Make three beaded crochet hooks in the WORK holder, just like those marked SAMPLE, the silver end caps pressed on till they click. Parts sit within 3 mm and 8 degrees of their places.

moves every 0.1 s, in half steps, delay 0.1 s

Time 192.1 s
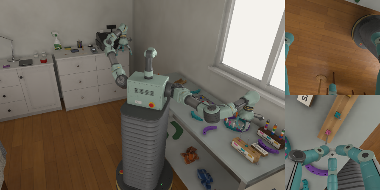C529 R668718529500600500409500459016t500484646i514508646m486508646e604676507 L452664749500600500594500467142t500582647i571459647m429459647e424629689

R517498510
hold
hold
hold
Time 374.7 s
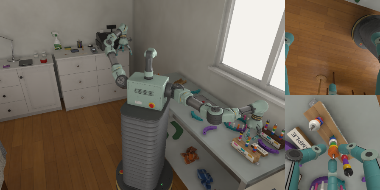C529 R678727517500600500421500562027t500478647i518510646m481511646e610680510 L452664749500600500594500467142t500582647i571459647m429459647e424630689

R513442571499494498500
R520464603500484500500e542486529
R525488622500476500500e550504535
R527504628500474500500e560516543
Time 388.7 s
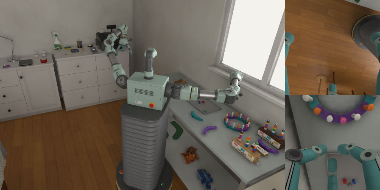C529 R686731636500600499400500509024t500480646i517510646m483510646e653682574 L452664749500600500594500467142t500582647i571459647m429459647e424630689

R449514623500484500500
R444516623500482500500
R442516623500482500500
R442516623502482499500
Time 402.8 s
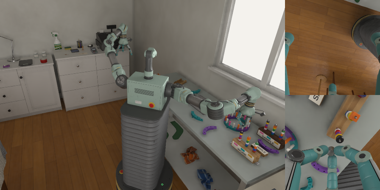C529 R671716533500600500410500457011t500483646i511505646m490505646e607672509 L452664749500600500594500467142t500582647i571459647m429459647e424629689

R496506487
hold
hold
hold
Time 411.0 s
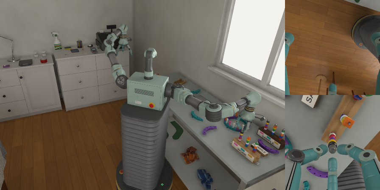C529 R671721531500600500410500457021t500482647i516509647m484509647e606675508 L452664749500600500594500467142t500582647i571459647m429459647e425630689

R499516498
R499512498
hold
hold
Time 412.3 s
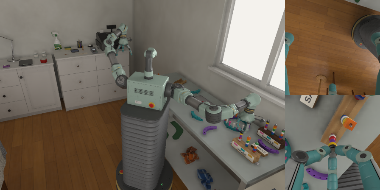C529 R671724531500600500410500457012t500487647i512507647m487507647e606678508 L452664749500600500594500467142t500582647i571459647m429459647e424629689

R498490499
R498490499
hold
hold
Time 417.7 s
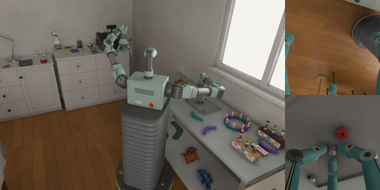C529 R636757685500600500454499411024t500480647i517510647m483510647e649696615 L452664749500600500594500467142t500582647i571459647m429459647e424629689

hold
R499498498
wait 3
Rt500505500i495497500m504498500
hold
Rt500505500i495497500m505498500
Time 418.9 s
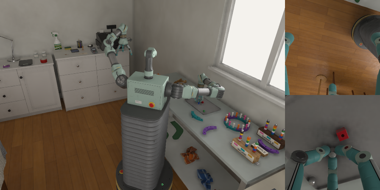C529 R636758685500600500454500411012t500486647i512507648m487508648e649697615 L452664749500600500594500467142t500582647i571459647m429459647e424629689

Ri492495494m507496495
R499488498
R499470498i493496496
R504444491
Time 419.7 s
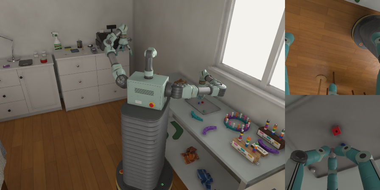C529 R638746681500600500453500412011t500486647i511506646m487507646e651690612 L452664749500600500594500467142t500582647i571459647m429459647e424629689

R566448397500514500500
R569460392500516500500
R570468390498516501500
R570472390500516500500
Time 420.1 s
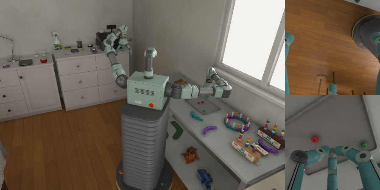C529 R649736665500600500447500415011t500486647i511506646m487507646e654685595 L452664749500600500594500467142t500582647i571459647m429459647e424629689

R567476389500514500500
R567478387500514500500
R562478386498514501500
R559476383498516501500
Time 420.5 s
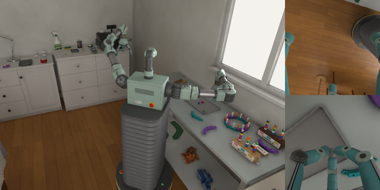C529 R661732645500600500439500421011t500486647i511506646m487507646e654682576 L452664749500600500594500467142t500582647i571459647m429459647e424629689

R554476380499514498500
R548476378499514498500
R543476377499514498500t500505497i494496497
R536476375500514500500e465496416
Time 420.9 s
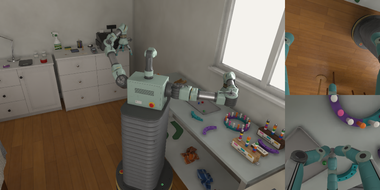C529 R672728622500600500432500427011t500486647i511506646m487507646e648680554 L452664749500600500594500467142t500582647i571459647m429459647e424629689

R532476374500514500500e462498419
R528478373500514500500e459498423
R521478371498514501500e455492426
R516478370498514501500e451490427
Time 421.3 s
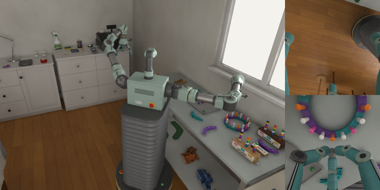C529 R678725602500600501426500432011t500486646i511506647m488507646e642680543 L452664749500600500594500467142t500582647i571459647m429459647e424629689

R509478368498514501500
R506478369500514500500
R501476368500514500500
R497476368499514498500e440482438
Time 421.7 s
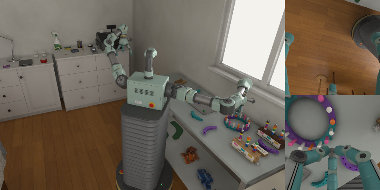C529 R681721576499600500420500440011t500486646i511506647m488507646e630677527 L452664749500600500594500467142t500582647i571459647m429459647e424629689

R493478369498514499500e445484447
R491478369498512501500
R491480369500512500500
R493480369500514500500
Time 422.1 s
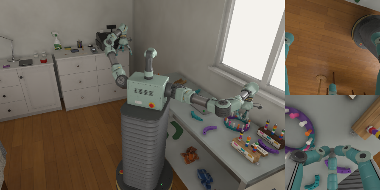C529 R680718553499600500415499447011t500486646i511506647m488507646e620673517 L452664749500600500594500467142t500582647i571459647m429459647e424630689

R492482367499516498500e455484467
R492486371498516501500
R491494378500514500500
R493504398
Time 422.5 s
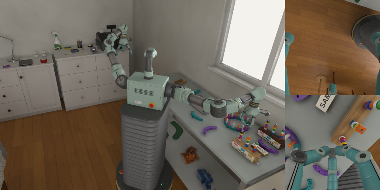C529 R679715533500600500411500454011t500486646i511506647m488507646e614671513 L452664749500600500594500467142t500582647i571459647m429459647e424629689

R495512424
R496512457
R496508480
hold
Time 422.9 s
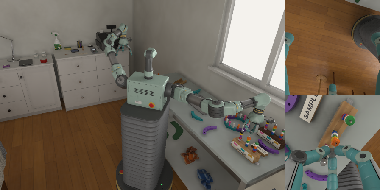C529 R678717518500600500410500457011t500486646i511506647m488507646e610670511 L452664749500600500594500467142t500582647i571459647m429459647e424629689

hold
hold
R497506497499502498500
R496514495
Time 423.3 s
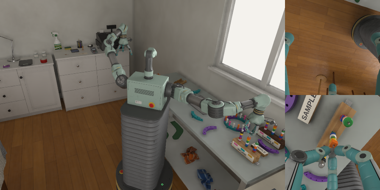C529 R678718518500600500410500457011t500486646i511506647m488507646e610671510 L452664749500600500594500467142t500582647i571459647m429459647e424629689

R494520495
R494518500
R494516502
R494514502e497518497
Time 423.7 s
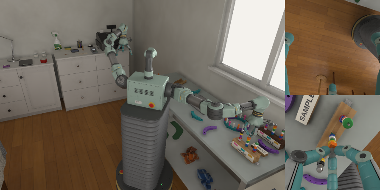C529 R678721517500600500409500458011t500486646i511506647m488507646e609673510 L452664749500600500594500467142t500582647i571459647m429459647e424629689

Re499516498
hold
hold
hold
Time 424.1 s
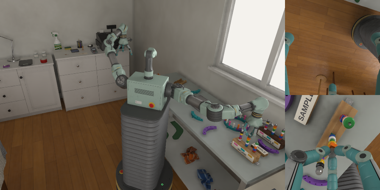C529 R677723518500600500409500458011t500486646i511506647m488507646e609676509 L452664749500600500594500467142t500582647i571459647m429459647e424629689

R498500499t500508496i490494494m510496495
R499504498t500516491i480488486m520489487
R499510498t500525484i469482474m531483476
R499516498t500527482i467481471m533481472
R498520499m532482473
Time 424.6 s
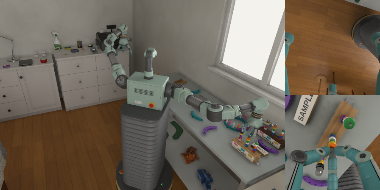C529 R678724518500600500409500458009t500488645i510506646m489507645e609676509 L452664749500600500594500467142t500582647i571459647m429459647e424629689

R498526499t500526483
R499524498
hold
hold
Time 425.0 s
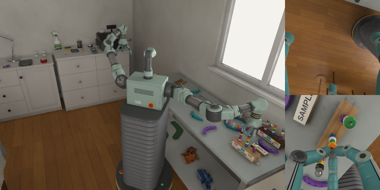C529 R677725518501600500409501458008t500488645i511505645m490507645e609677509 L451665749501600500594499467142t500582647i571459647m429459647e424629689

hold
R503512495
R503502495
R503494497
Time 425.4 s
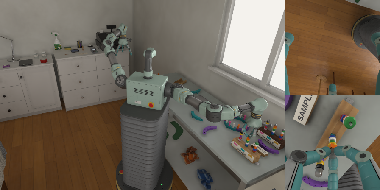C529 R677725518501600500409501458008t500488645i511505645m490507645e609677509 L452664749500600500594499467142t500582647i571459647m429459647e424629689

R501490498
R499488498
hold
hold
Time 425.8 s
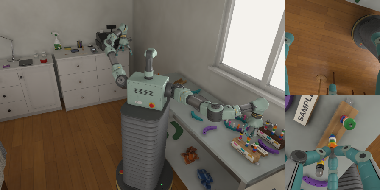C529 R678724517500600500409500458009t500488645i511505646m490507645e609675509 L453664749500600500594500467142t500582647i571459647m429459647e424629689

hold
hold
R498502499t500520488i474485480m525485481
R498504499t500507497i490495495m509494495
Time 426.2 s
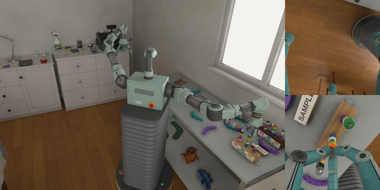C529 R678723517500600500409500458009t500488645i511505646m490507645e609675509 L452664749500600500594500467142t500582647i571459647m429459647e424629689

R498504499t500499500i501500500m499500500
R498498499t500498500i502501500m499501500
R498480499t500497499i502501499m498502499
R497462505i502501499
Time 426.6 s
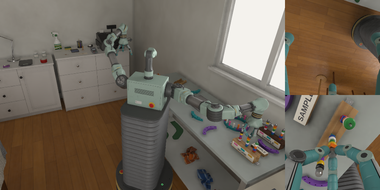C529 R678724517500600500409500458014t500485646i513507646m487508646e609676509 L452664749500600500594500467142t500582647i571459647m429459647e424629689

R496450535m499501500e509472508
R495450568500496500500t500499501i503502501m498501501e516480512
R492466602500482500500t500498501i503502501m497501501
R491484617500470500500t500498501i502502501
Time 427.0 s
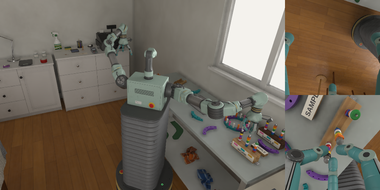C529 R677716525500600500410500456018t500483645i515508646m486509645e609672510 L452664749500600500594500467142t500582647i571459647m429459647e424630689

R489500626500462500500t500498501m498500501
R490508630501464502500e543516527
R491512632502466501500
R491514632502468499500
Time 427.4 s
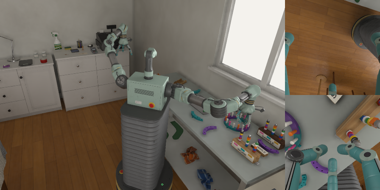C529 R676716547500600499421500438022t500481647i516509646m483510646e615672514 L452664749500600500594500467142t500582647i571459647m429459647e424629689

R491514632502470499500
R489514632500470500500e564520554
R487514633500470500500
R482514632500470500500
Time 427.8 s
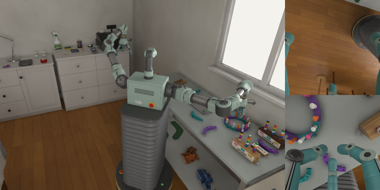C529 R675719571500600499434500425022t500481647i516509646m483510647e625675521 L452664749500600500594500467142t500582647i571459647m429459647e424629689

R480514631502468499500
R475516628502468499500
R471516627502468499500e559516581
R466516627500468500500e559520589
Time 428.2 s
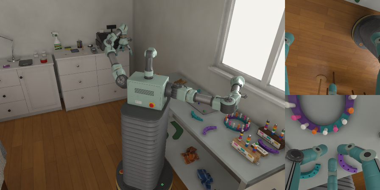C529 R671723595500600499450500413022t500481647i516509646m483510647e636677533 L452664749500600500594500467142t500582647i571459647m429459647e424629689

R462514628501468502500
R458514627500468500500
R453514624502468499500
R448516621502468499500
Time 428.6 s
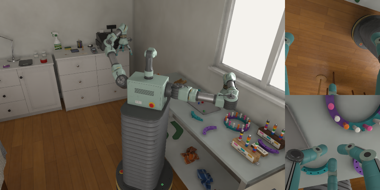C529 R665726618500600499468499405022t500481647i516509646m483510647e646680549 L453664749500600500594500467142t500582647i571459647m429459647e424629689

R443516619502468499500
R439516618500468500500
R434514615500468500500
R431514614501470502500
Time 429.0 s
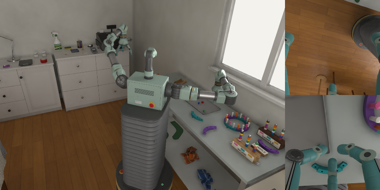C529 R655729639501600499487499401022t500481647i516509646m483510647e652682567 L452664749500600500594500467142t500582647i571459647m429459647e424629689

R426516611502470501500
R423516608502470499500
R421516607502468499500
R421516607500468500500
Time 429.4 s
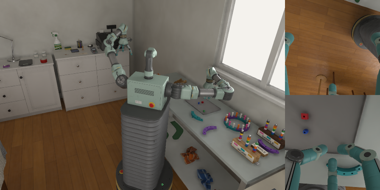C529 R642733659500600499506499400022t500481647i516509646m483510647e655685588 L452664749500600500594500467142t500582647i571459647m429459647e424629689

R421516607500466500500
R420518605500466500500
R422524602502462499500
R425530599502462501500
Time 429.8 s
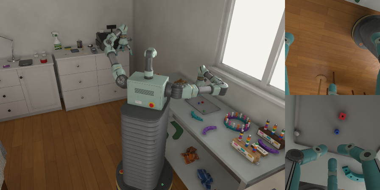C529 R627737681500600499530499405022t500481647i516509646m483510647e650687615 L452664749500600500594500467142t500582647i571459647m429459647e424629689

R431542591502470501500
R439550578500482500500
R459550554
R477542530502496499500
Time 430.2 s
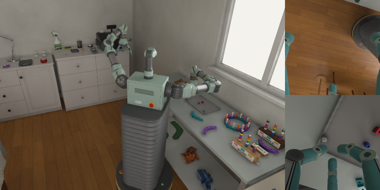C529 R617744694500600499543499409022t500481647i516509646m483510647e645691628 L452664749500600500594500467142t500582647i571459647m429459647e424629689

R490526509
R496512501
hold
hold
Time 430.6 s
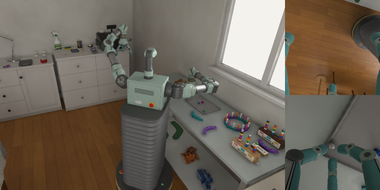C529 R615749697500600500544500410022t500481647i516509646m483510647e643694632 L452664749500600500594500467142t500582647i571459647m429459647e423629689

hold
hold
hold
R501496496
R503496495
